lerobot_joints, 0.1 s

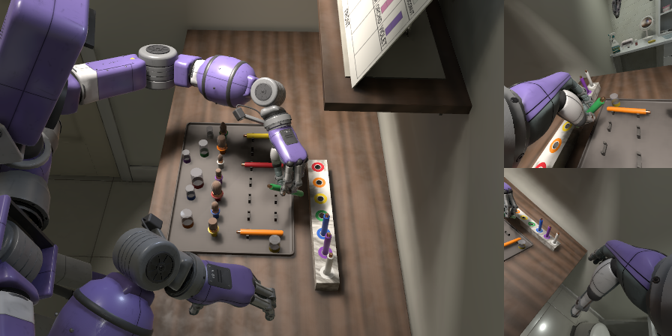R joints 130 83 -70 128 -97 87 -134, 430 -300 262, 0 0 -100, 100 -1 0, 96, tips 15 -12 123, 21 106 124, 4 106 125, -13 107 122. L joints 98 38 -69 76 117 -54 -40, 587 51 96, -9 -39 -92, -43 85 -31, 7, tips 14 -33 125, 24 -55 126, 7 -56 125, -10 -43 56. Torso joints 395. Base. Camera 422 -679 1055, 8 64 -77, 99 -14 -1
{"right_j1.pos": 129.6, "right_j2.pos": 82.6, "right_j3.pos": -70.5, "right_j4.pos": 128.4, "right_j5.pos": -96.9, "right_j6.pos": 87.2, "right_j7.pos": -134.5, "right_grip.pos": 100, "right_thumb_x.pos": 15.0, "right_thumb_y.pos": -12.0, "right_thumb_z.pos": 123.1, "right_index_x.pos": 21.1, "right_index_y.pos": 105.7, "right_index_z.pos": 124.2, "right_middle_x.pos": 4.0, "right_middle_y.pos": 106.3, "right_middle_z.pos": 125.3, "right_ring_x.pos": -12.5, "right_ring_y.pos": 106.7, "right_ring_z.pos": 121.6, "left_j1.pos": 98.0, "left_j2.pos": 37.6, "left_j3.pos": -69.3, "left_j4.pos": 75.9, "left_j5.pos": 116.7, "left_j6.pos": -54.1, "left_j7.pos": -39.7, "left_grip.pos": 8, "left_thumb_x.pos": 14.4, "left_thumb_y.pos": -33.4, "left_thumb_z.pos": 124.7, "left_index_x.pos": 24.1, "left_index_y.pos": -55.3, "left_index_z.pos": 126.2, "left_middle_x.pos": 6.9, "left_middle_y.pos": -56.4, "left_middle_z.pos": 125.1, "left_ring_x.pos": -9.9, "left_ring_y.pos": -42.5, "left_ring_z.pos": 55.7, "t1.pos": 395.2, "forward.pos": 0.0, "left.pos": 0.0, "turn_left.pos": 0.0}

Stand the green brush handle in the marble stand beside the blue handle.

{"right_j1.pos": 129.6, "right_j2.pos": 82.6, "right_j3.pos": -70.5, "right_j4.pos": 128.4, "right_j5.pos": -96.8, "right_j6.pos": 87.2, "right_j7.pos": -134.5, "right_grip.pos": 100, "right_thumb_x.pos": 14.9, "right_thumb_y.pos": -12.0, "right_thumb_z.pos": 123.1, "right_index_x.pos": 21.1, "right_index_y.pos": 105.6, "right_index_z.pos": 124.2, "right_middle_x.pos": 3.9, "right_middle_y.pos": 106.3, "right_middle_z.pos": 125.3, "right_ring_x.pos": -12.6, "right_ring_y.pos": 106.7, "right_ring_z.pos": 121.6, "left_j1.pos": 97.5, "left_j2.pos": 36.7, "left_j3.pos": -68.4, "left_j4.pos": 73.6, "left_j5.pos": 119.0, "left_j6.pos": -53.2, "left_j7.pos": -33.5, "left_grip.pos": 0, "left_thumb_x.pos": 16.6, "left_thumb_y.pos": -55.8, "left_thumb_z.pos": 116.8, "left_index_x.pos": 21.1, "left_index_y.pos": -42.8, "left_index_z.pos": 121.3, "left_middle_x.pos": 6.1, "left_middle_y.pos": -46.6, "left_middle_z.pos": 120.3, "left_ring_x.pos": -9.9, "left_ring_y.pos": -42.6, "left_ring_z.pos": 55.6, "t1.pos": 395.2, "forward.pos": 0.0, "left.pos": 0.0, "turn_left.pos": 0.0}
